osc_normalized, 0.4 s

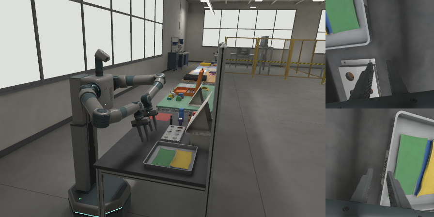R 531 -241 116, 28 0 -96, 96 -2 28, 33. L 537 -25 117, 28 -1 -96, -96 2 -28, 31. Base. Camera 990 -1729 832, -21 93 -29, 97 23 3

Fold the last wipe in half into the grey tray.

[-0.270, 0.543, -0.019, 0.007, 0.136, -0.003, 0.48, -0.266, 0.551, -0.017, 0.002, 0.141, -0.003, 0.47, 0.000, 0.000, 0.000]
